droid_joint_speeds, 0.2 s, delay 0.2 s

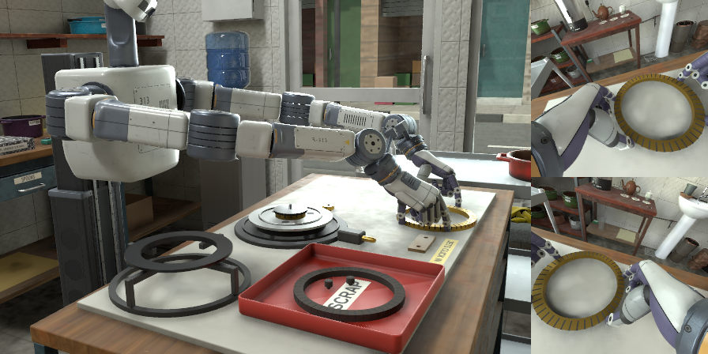R joints 84 2 -97 43 67 -44 72, 781 41 27, 8 39 -92, 98 -20 0, 58, tips 12 -2 124, 12 98 125, 6 44 74, -10 40 66, -21 39 60. L joints 80 27 -85 45 92 -42 24, 793 193 27, 1 -40 -92, -100 -3 0, 58, tips 13 2 124, 11 -99 124, 6 -43 73, -10 -40 65, -21 -39 59. Torso joints 644. Base. Camera 895 -1125 406, -38 90 -23, 92 38 -3

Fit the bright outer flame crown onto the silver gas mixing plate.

[0.11, 0.37, -0.04, 0.72, -0.22, -0.16, 0.42, 0.56, 0.000, 0.000, 0.000, 0.000, 0.000, 0.000, 0.000, 0.000, 0.000, 0.000, 0.000, 0.000, 0.000, 0.000, 0.000, 0.10, 0.26, -0.13, 0.65, -0.29, 0.00, 0.58, 0.44, 0.000, 0.000, 0.000, 0.000, 0.000, 0.000, 0.000, 0.000, 0.000, 0.000, 0.000, 0.000, 0.000, 0.000, 0.000, 0.001, 0.000, 0.000, 0.00]
